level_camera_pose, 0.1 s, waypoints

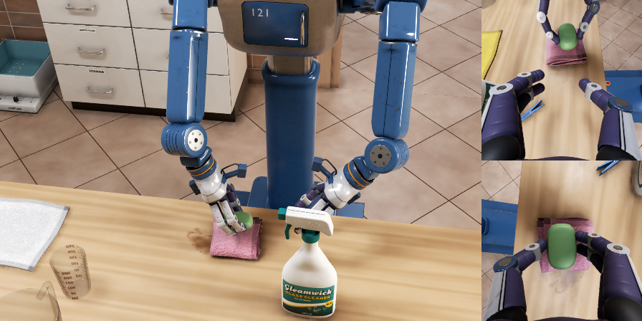R -58 1055 1022, 41 91 -8, -2 -8 -100, 42, tips 0 -31 145, 12 27 146, -12 30 146. L 76 1018 992, -71 70 2, 18 15 97, 53, tips 0 36 146, 12 -34 147, -12 -35 146. Camera 1113, -3 66 75, 100 5 0
R486764505541591492498492400042t500500500i500500500m500500500 L519755498429570502518515597053t500500500i500500500m500500500

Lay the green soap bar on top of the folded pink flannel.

R486768505540591492498493400027t500509498i500495499m500491498 Lm500500501
